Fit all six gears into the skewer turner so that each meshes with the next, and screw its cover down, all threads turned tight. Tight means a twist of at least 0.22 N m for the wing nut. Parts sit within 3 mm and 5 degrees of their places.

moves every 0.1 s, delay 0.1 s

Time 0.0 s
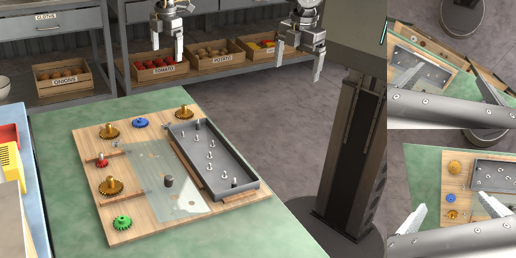C534 R478636560500600500566500425110e502537609 L568622498500600500566500424110e602513460

hold
B502500495
B508500483
B517500466
R498501501 B524499451
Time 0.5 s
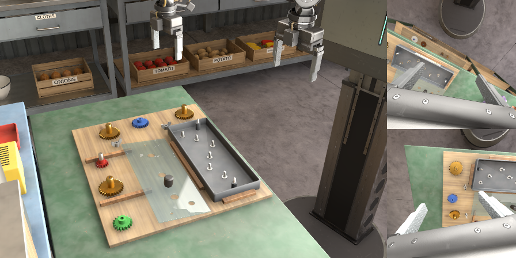C534 R477636564499600500563500422110e502537611 L565622499500600500563500422110e600513460

R497502501 B529498439
B533498433
R501500502 L500499502 B534498432
B532498435
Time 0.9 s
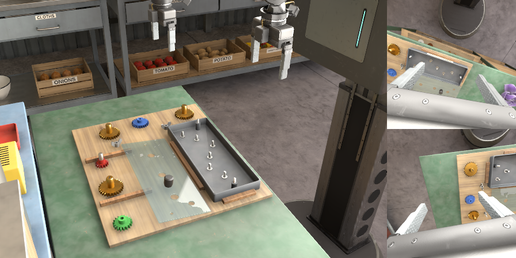C534 R473636585500600500548500412110e507537626 L548622505500600500548500412110e577513460

B529498440
L501500500 B524499452
R500500499 B516499467
B508500483
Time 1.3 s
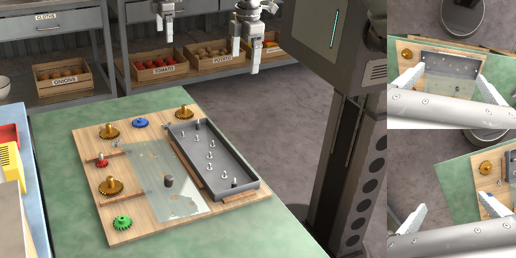C534 R473637604500600500533500406110e514537640 L534622513500600500533500406110e554513464

R502498498
R502497498 L503499498
hold
L500500499
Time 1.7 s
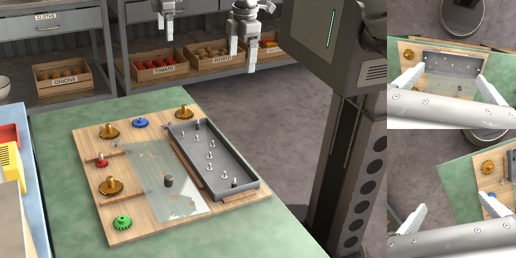C534 R474636605500600500531500405110e515537642 L533622514500600500531500405110e550513465

hold
hold
hold
hold
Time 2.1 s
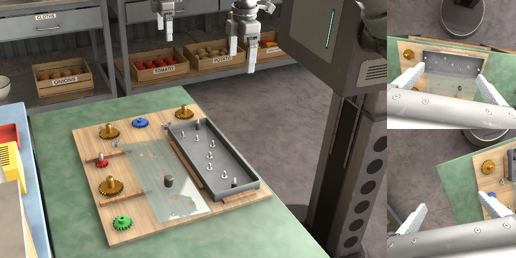C534 R474636605500600500531500405110e515537642 L533622514500600500531500405110e550513465

hold
hold
hold
R500500502
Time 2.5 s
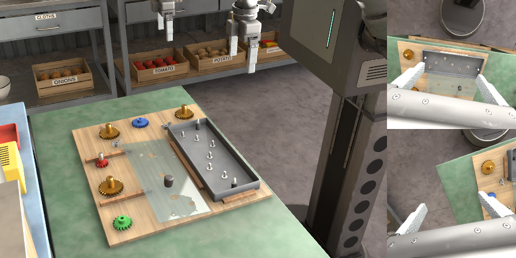C534 R474636605500600500531500405110e515537642 L533622514500600500531500405110e550513465

R500499505500500501500
R499498509499499502500
R499498513499499503500
R499498517499499503500
